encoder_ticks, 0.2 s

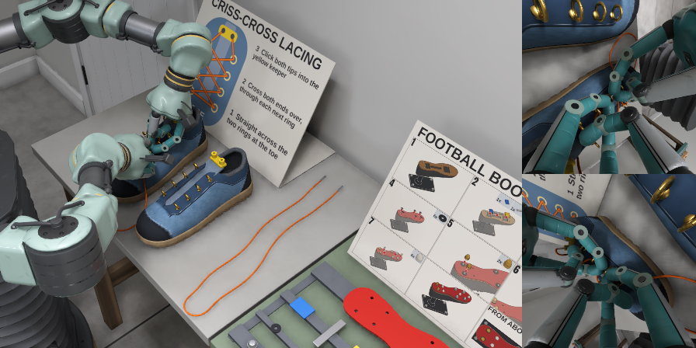R joints 105 39 -111 125 -136 38 64, 500 -8 93, 42 65 -63, -64 -28 -72, 7, tips 0 24 111, 5 0 144, -6 1 144. L joints 103 4 -108 50 -87 123 -138, 517 6 99, -45 -14 -88, -66 -61 44, 11, tips 0 -28 100, 5 -3 145, -5 -4 145. Torso joints 205. Base. Camera 424 -1026 1000, 22 68 -70, 95 -31 0
3242,2490,790,3466,506,2481,2779,7,0,24,111,5,0,144,-6,1,144,3217,2090,821,2621,1054,3447,478,11,0,-28,100,5,-3,145,-5,-4,145,205,0,0,2048

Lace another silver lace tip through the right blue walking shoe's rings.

3242,2489,792,3464,505,2481,2780,7,0,24,112,13,4,145,-13,5,145,3215,2091,822,2624,1055,3446,480,21,0,-28,100,-14,-1,132,14,-2,132,205,0,0,2048
